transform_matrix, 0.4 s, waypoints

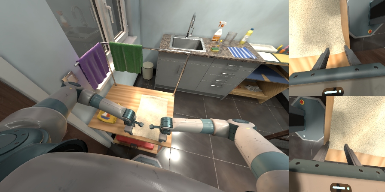R 365 -55 824, 0 0 -100, 100 0 0, 58. L 362 179 823, 0 0 -100, -100 -1 0, 58. Base. Head 14 52. Camera 128 19 1621, 59 15 -79, 24 -97 0
right matrix: -0.002 1.000 0.000 0.365 1.000 0.002 -0.003 -0.055 -0.003 0.000 -1.000 0.824; gripper: 0.058
left matrix: 0.006 -1.000 0.000 0.362 -1.000 -0.006 0.001 0.179 -0.001 0.000 -1.000 0.823; gripper: 0.058
base: 0.000 0.000 0.000
head: 0.246 0.907

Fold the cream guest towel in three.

right matrix: -0.002 1.000 -0.001 0.365 1.000 0.002 -0.003 -0.054 -0.003 -0.001 -1.000 0.805
left matrix: 0.006 -1.000 0.000 0.362 -1.000 -0.006 0.000 0.179 0.000 0.000 -1.000 0.805
head: 0.249 0.907
